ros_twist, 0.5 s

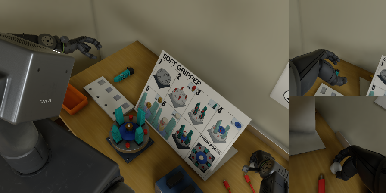R 584 -369 23, 3 11 -99, 97 23 6, 19, tips -2 23 102, 21 52 104, 7 58 106, -9 36 47, -18 35 43. L 565 340 240, 34 -75 -57, -91 -41 0, 47, tips 13 -10 104, 20 -69 106, 5 -69 105, -8 -34 55, -18 -33 50. Base. Camera -18 -283 998, 52 35 -78, 56 -83 0

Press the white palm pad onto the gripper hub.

right_twist: {linear: {x: 0.000, y: -0.010, z: -0.011}, angular: {x: 0.00, y: 0.00, z: 0.00}}
right_gripper: {position: 0.004}
right_thumb: {thumb_x: 0.003, thumb_y: -0.007, thumb_z: 0.002}
right_index: {index_x: -0.001, index_y: 0.003, index_z: 0.002}
right_middle: {middle_x: 0.001, middle_y: 0.002, middle_z: 0.000}
right_ring: {ring_x: 0.000, ring_y: 0.000, ring_z: 0.000}
right_little: {little_x: 0.000, little_y: 0.000, little_z: 0.000}
left_twist: {linear: {x: 0.000, y: 0.000, z: 0.000}, angular: {x: 0.00, y: 0.00, z: 0.00}}
left_gripper: {position: 0.046}
left_thumb: {thumb_x: 0.000, thumb_y: 0.000, thumb_z: 0.000}
left_index: {index_x: 0.000, index_y: 0.000, index_z: 0.000}
left_middle: {middle_x: 0.000, middle_y: 0.000, middle_z: 0.000}
left_ring: {ring_x: 0.000, ring_y: 0.000, ring_z: 0.000}
left_little: {little_x: 0.000, little_y: 0.000, little_z: 0.000}
cmd_vel: {linear: {x: 0.000, y: 0.000}, angular: {z: 0.000}}
